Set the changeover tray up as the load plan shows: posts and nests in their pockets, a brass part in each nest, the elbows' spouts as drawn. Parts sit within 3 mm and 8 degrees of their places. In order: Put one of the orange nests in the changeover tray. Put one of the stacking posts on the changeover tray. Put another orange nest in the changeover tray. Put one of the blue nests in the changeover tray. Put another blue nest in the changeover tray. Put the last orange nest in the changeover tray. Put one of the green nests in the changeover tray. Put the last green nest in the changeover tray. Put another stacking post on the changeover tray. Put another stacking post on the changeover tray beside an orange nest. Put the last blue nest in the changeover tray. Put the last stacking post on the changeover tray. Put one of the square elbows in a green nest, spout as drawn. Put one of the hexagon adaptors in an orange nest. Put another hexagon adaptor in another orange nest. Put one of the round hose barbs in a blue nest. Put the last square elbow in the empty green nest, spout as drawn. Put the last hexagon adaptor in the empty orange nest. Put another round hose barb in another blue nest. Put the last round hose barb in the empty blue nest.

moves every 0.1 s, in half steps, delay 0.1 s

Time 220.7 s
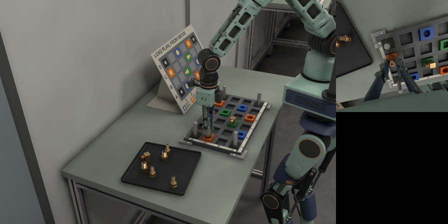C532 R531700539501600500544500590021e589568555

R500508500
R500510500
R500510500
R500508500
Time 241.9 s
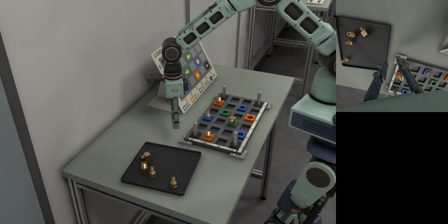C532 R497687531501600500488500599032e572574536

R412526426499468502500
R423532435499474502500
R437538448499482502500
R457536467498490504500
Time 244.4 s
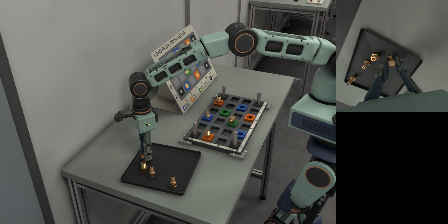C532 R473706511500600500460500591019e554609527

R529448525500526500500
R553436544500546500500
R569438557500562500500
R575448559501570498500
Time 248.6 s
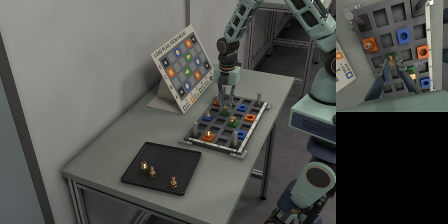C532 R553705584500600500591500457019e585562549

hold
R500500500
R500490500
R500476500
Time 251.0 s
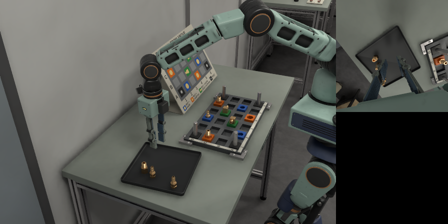C532 R481692509501600500557499582034e561593520

R456524449499484502500
R475522472498492504500
R488516486498496504500
hold
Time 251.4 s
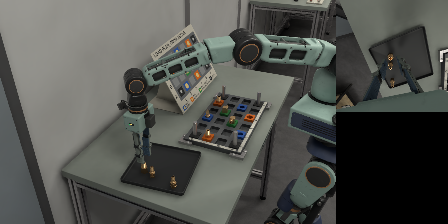C532 R472697497501600501544499590034e555612516

hold
hold
hold
R499512502
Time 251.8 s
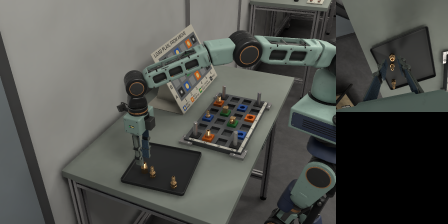C532 R471698497500600500543500590034e555613516

R499524502500502500500
R499536502
R499538502
R501530503
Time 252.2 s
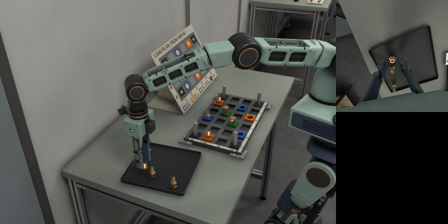C532 R471702497500600500544500590034e554615516

R500518500500500500476
hold
hold
R500500500
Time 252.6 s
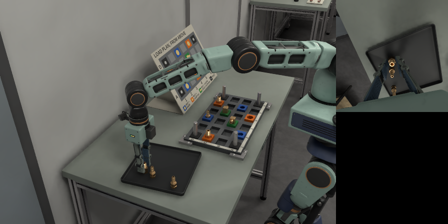C532 R471707497500600500544500590022e554618516

R500496500
R500482500
R505464504
R524442521
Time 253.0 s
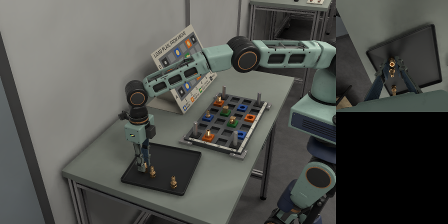C532 R471706497500600500544500590021e554617516

R548426540
R576430558e553360518
R594446570
R604464574
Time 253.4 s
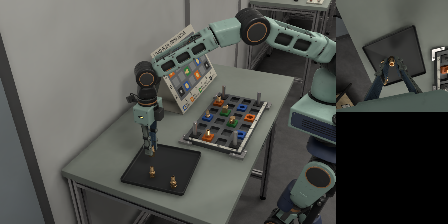C532 R481692505499600500543501590021e562592519

R607474577500502496500
R608482578
R608486578
R607490575
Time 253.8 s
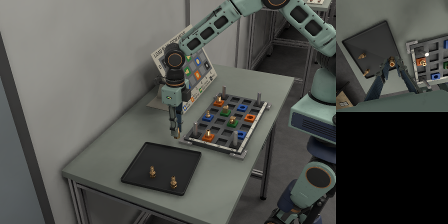C532 R504686521499600499544501590021e577569527

R607494575
R609498576
R611500577
R607504575
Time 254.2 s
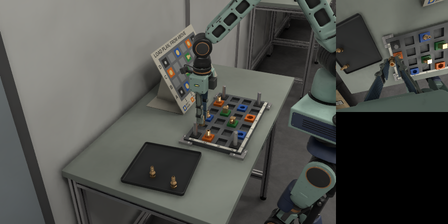C532 R527685538499600500544501590021e592557535

R608508573
R608512573
R607516571
R608522569
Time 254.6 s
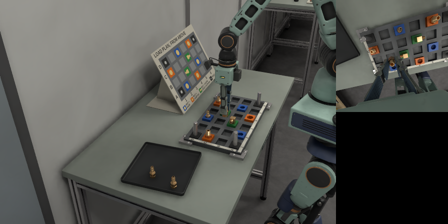C532 R551687555499600500544501590021e605550542

R603530565
R586540553
R564544540e481510525
R536540522e471514518
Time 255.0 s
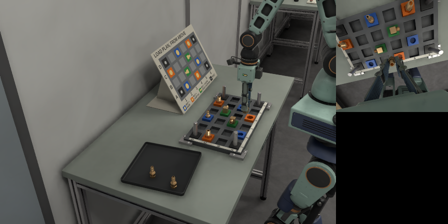C532 R573694569499600500544501590021e610548549

R514530508e470514514
R503516503e482508508
Re495504502
R500500500
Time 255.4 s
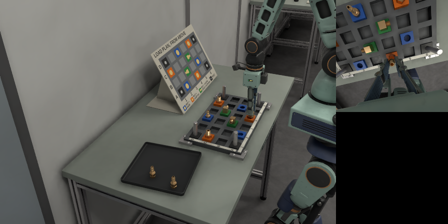C532 R577701572501600500544500590021e605551552

hold
hold
R499502502
R498506506499500502500
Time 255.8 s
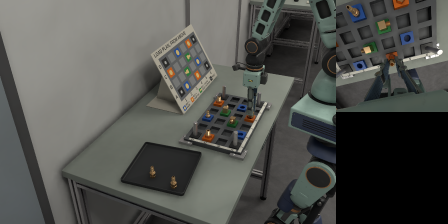C532 R577701572500600500544500590021e605551552

R496508505
R497508501
R500508500
R500508500
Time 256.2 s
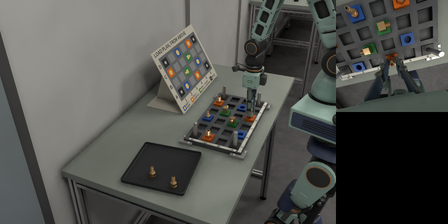C532 R577703572500600500544500590021e603552554

R500508500
R500510500
R500510500
R500508500
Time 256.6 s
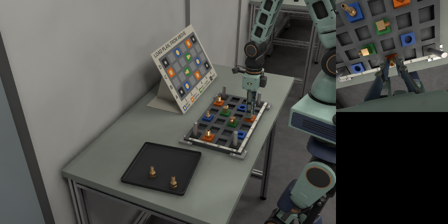C532 R577705572500600500544500590021e601553555

hold
hold
hold
R500500500500500500510
R500500500500500500507
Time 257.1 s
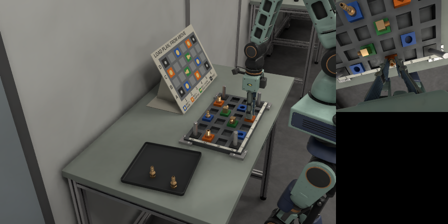C532 R577706572500600500544500590021e600554556

hold
hold
R500492500
R500476500
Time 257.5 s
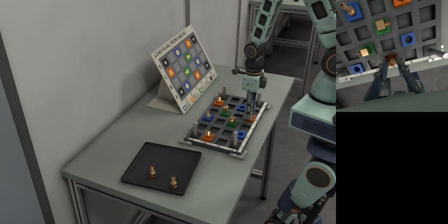C532 R577706572500600500544500590028e600554556

R494452493
R483426484
R463422465500502500500
R439436438
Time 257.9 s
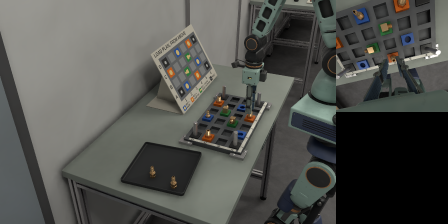C532 R575695571499600500544500590028e610549549

R422458418
R416482406501502498500
R415498402
R418506401498502499500
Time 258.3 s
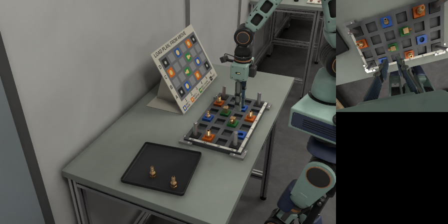C532 R560685555500600501545499589028e612547541

R419510403497502501500
R418512401
R418512401499502502496
R421512404
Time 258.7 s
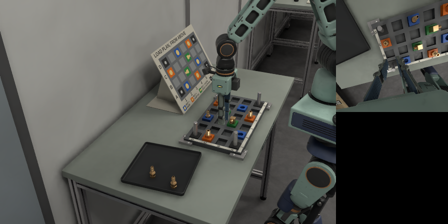C532 R542687533500600500546499589028e600552533

R421514404499502502500
R418514401
R417514403
R417514403499502502500
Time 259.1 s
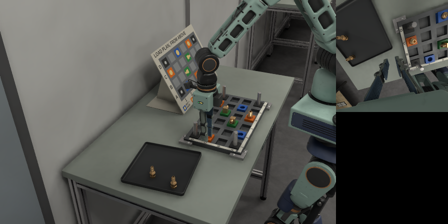C532 R525689511501600501548499588024e588561523

R420514406
R421516404e454568448
R428518414e459568453
R437520428e464566461
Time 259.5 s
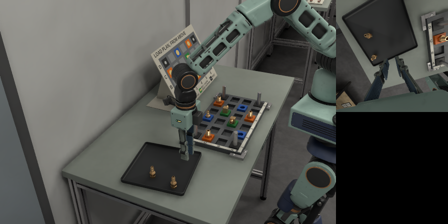C532 R508692490501600501549499587024e576575512

R454520450
R473518471
R488512488
R495506496
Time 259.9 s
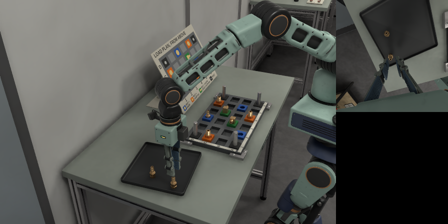C532 R497696478501600501549499587024e569588505

hold
hold
hold
hold
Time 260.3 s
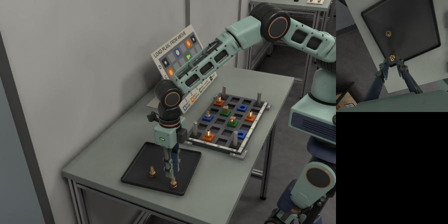C532 R497697477500600500549500587024e569589505

R499510502
R500522500
R502532501
R500534500
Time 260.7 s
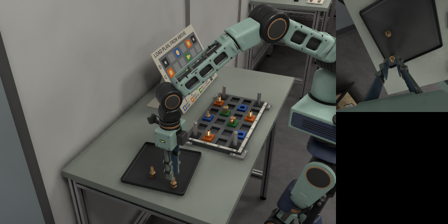C532 R497700477500600500549500587024e569590505

R500528500
R500518500499502502476
hold
R500500500500500500500
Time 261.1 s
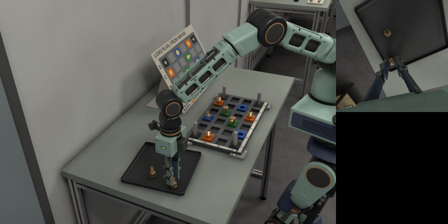C532 R497705477499600500550500587019e567592504

hold
hold
hold
R502496501
R503484503
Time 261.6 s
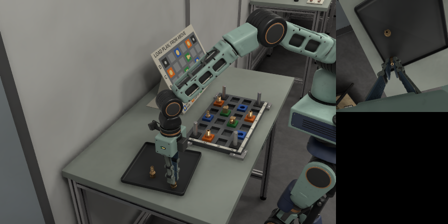C532 R497705477500600500549500587010e567592504

R511468511
R537458537
R562458565
R576460588
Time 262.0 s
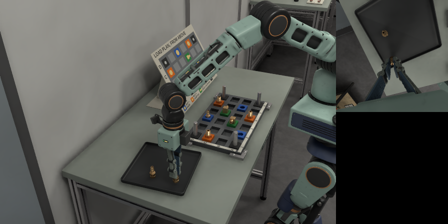C532 R501700481499600500549500587010e571585507

R580468598
R580478605
R579482607
R576486608
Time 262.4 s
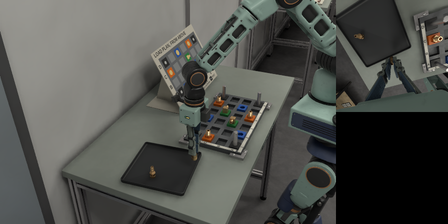C532 R518693502498600500549501587010e582567518

R578488610
R579492607499500497500
R585496603
R596502588
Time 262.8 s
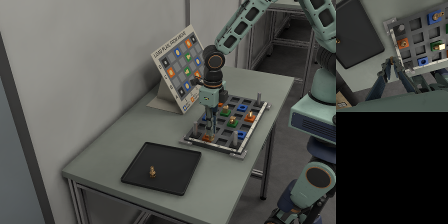C532 R535691525499600499549501587010e593557530

R603510569
R598520545
R583528524
R550530510
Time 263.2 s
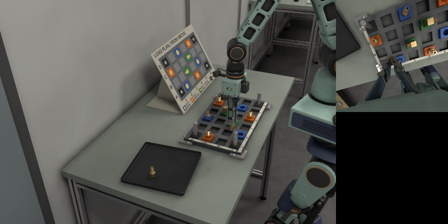C532 R556693541499600499549501587010e604551538

R521528502
R506516500501502498500
hold
hold
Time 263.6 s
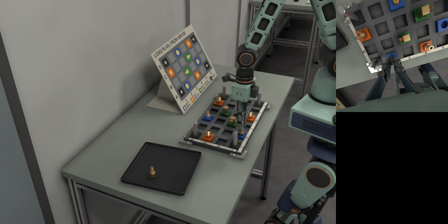C532 R563699542500600500549500587010e602551539

hold
hold
R497502501
R496506500
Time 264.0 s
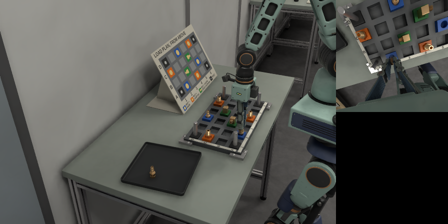C532 R563699543500600500550500587010e602551538

R496508500
R500508500
R502508501
R500510500
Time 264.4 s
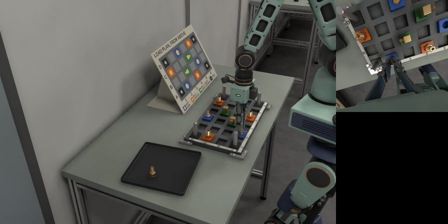C532 R562700543500600500550500587010e600552539

R500510500
R500510500
R500510500
R500508500
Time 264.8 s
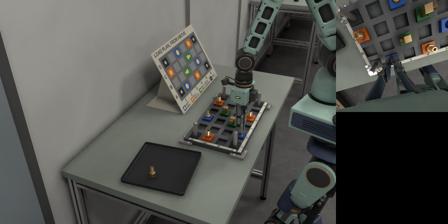C532 R562703543500600500550500587010e598553539

R500504500
hold
hold
R500500500500500500510
R500500500500500500508
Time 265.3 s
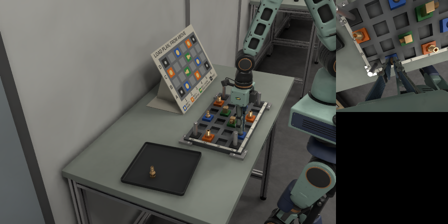C532 R562704543500600500550500587010e597554539

hold
hold
R500492500
R500474500
